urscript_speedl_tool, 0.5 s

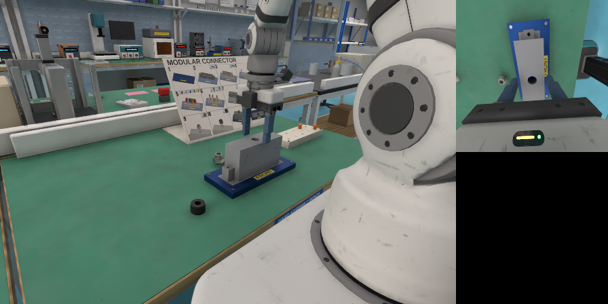R 81 231 609, 0 100 0, 66 0 -75, 61. Base. Camera 346, 2 42 91, 100 -4 0

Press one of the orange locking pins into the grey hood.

speedl(in_tool([0.166, -0.047, -0.054, 0.00, 0.00, 0.00]), a=5)
rq_move(200)
set_base([0.000, 0.000, 0.000])
